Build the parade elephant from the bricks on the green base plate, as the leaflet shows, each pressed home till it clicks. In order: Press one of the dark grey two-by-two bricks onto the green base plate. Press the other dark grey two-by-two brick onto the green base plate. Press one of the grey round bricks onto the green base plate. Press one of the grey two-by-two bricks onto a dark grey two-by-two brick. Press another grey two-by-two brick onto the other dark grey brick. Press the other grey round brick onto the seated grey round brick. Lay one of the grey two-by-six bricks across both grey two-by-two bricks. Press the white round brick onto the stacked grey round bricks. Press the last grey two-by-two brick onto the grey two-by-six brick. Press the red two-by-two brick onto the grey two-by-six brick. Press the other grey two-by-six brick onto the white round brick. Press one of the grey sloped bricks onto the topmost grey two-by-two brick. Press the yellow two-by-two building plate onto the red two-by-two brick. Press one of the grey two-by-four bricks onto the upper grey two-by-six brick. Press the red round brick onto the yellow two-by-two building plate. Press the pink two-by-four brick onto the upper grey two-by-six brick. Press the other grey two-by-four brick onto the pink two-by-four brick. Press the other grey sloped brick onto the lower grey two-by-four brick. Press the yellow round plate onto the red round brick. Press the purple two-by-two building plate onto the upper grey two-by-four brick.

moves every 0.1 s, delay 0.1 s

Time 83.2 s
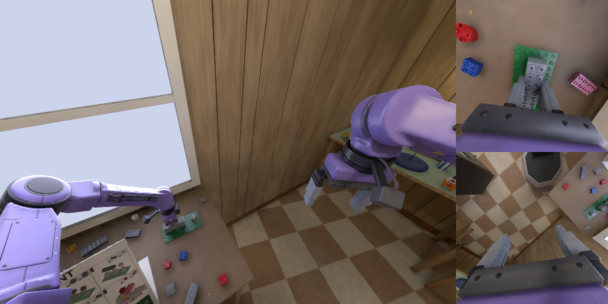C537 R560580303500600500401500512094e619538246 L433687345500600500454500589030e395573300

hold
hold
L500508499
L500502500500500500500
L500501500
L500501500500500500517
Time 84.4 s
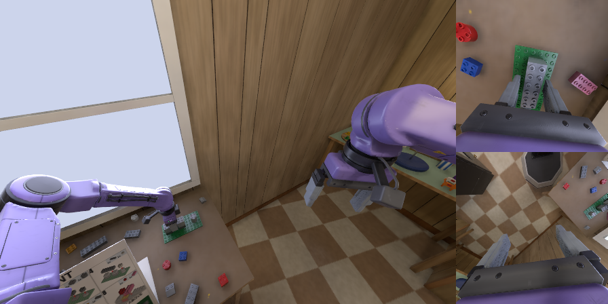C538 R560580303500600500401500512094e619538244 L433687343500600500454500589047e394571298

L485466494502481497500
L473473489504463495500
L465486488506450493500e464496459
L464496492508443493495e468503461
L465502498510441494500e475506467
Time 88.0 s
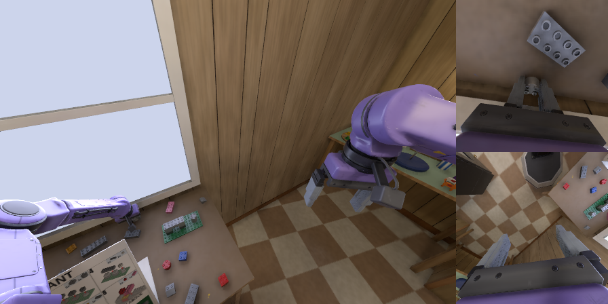C538 R560580303500600500401500512094e619538244 L375696356484595527413500450029e383579287

L528463500e490478485
L550465499e497479494
L568474499e508481508
L576481499500502500500
L579486499499509500500
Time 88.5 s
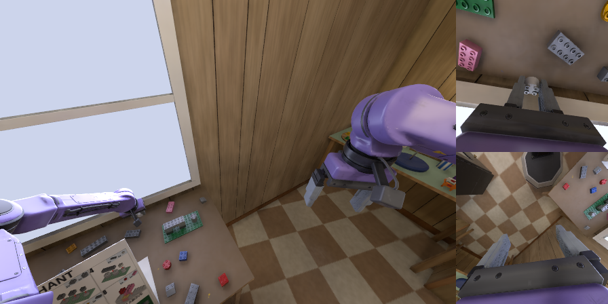C538 R560580303500600500401500512094e619538245 L391683356484595527413500450029e383570287

L578488499499519500500
L572490499499534499500e514493514
L565491499500548499500
L558493498500557499500
L554493498500561499500e503500503
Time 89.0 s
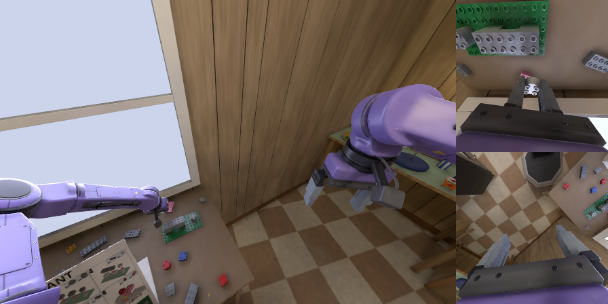C538 R560580303500600500401500512094e619538245 L421679356496595530401500489029e389567292

L552494498500562499500e503505504
L552495497500563499500e504510506
L554499497500561499500e508515510
L553504497501557499500
L543513497501542499500
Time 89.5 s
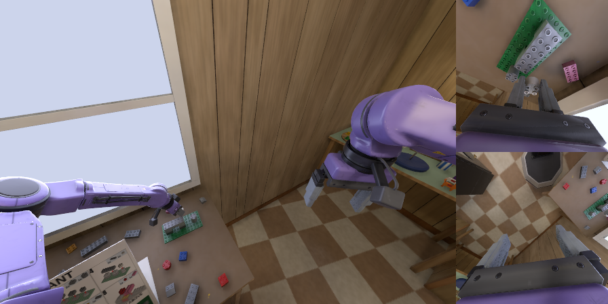C538 R560580303500600500401500512094e619538245 L444677355521595521429500570029e392570296

L530519498500526499500
L515517498500512499500
L506510499
hold
hold
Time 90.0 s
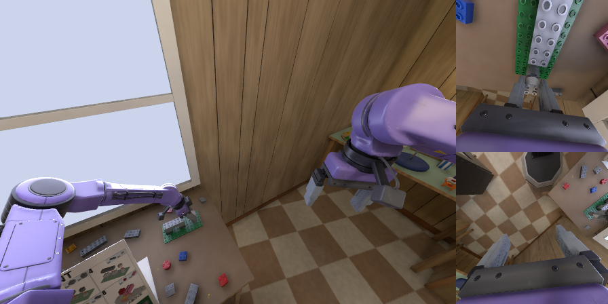C538 R560579303500600500401500512094e619538244 L454683354528595514454501589029e396575299

hold
hold
L499502501
L499504501500501501500
L500505501
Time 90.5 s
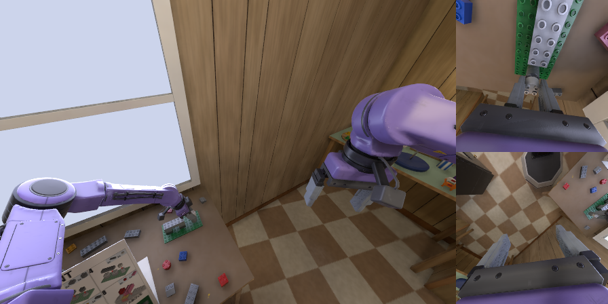C538 R560579303500600500401500512094e619538244 L453683354528595514454500589029e396575300

L500506500
L500506500
L500506499
L500506500
L500508499
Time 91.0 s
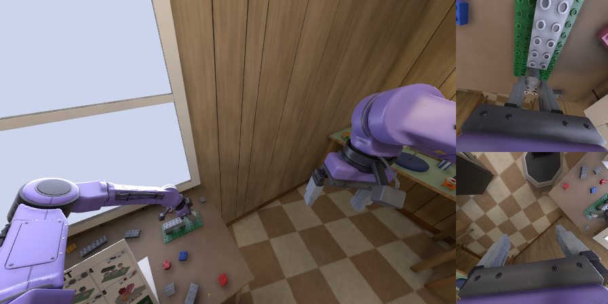C538 R560579303500600500401500512094e619538245 L453685355527595514454500589029e397576301

L500509500
L499509500
L499508499
hold
L499508499499500501500
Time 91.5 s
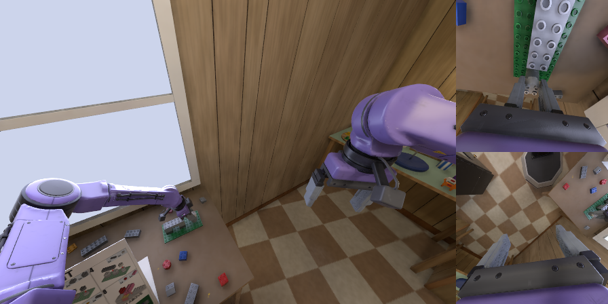C538 R560579303500600500401500512094e619538245 L453686355528595514454500589029e397577301

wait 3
L500505499
L500501500
hold
L500501500500500500517
hold
L500500500
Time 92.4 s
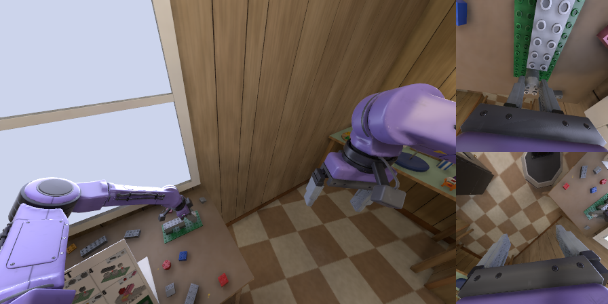C538 R560579303500600500401500512094e619538244 L454686354527595514454500589046e397576301

hold
L499497499
L496485498
L488472494e481486484
L469471485e466488470
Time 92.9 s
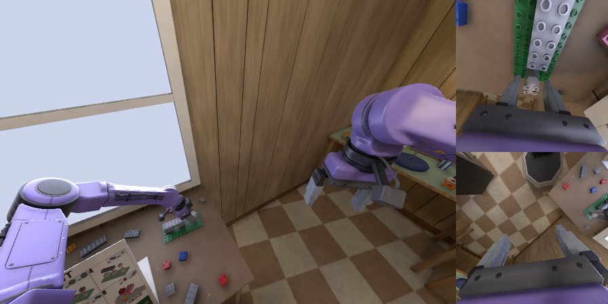C538 R560579303500600500401500512094e619538244 L453683354527595515454500589046e395574299

L448480475e455495456
L434491467e450502444
L428497465499500500496e452510437
L427500464e456518430
L426501464
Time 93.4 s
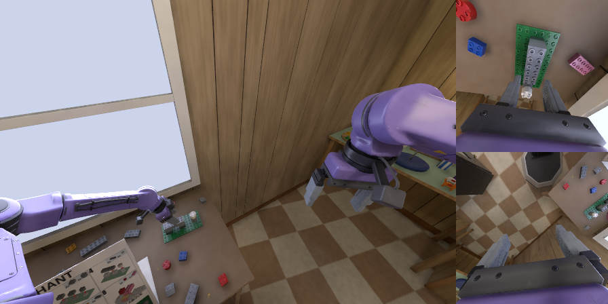C538 R560579303500600500401500512094e619538245 L430676344527595515454499589042e376575276

L426501463
L426502463
L426502463499497502500
L425502463498493503500
L424502463496486506500
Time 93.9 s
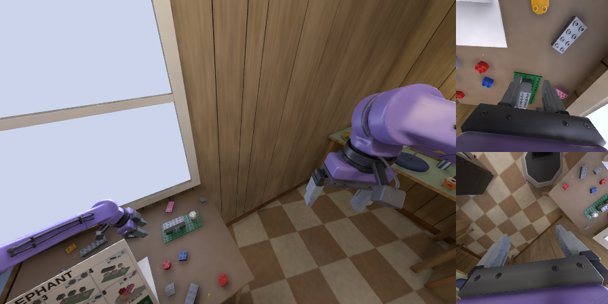C538 R560579303500600500401500512094e619538245 L400676329527595515453499588042e368589244

L422502463495480507500
L422502463493476509500
L421502462492473509500
L421501462491471509500
L421501461490471508500
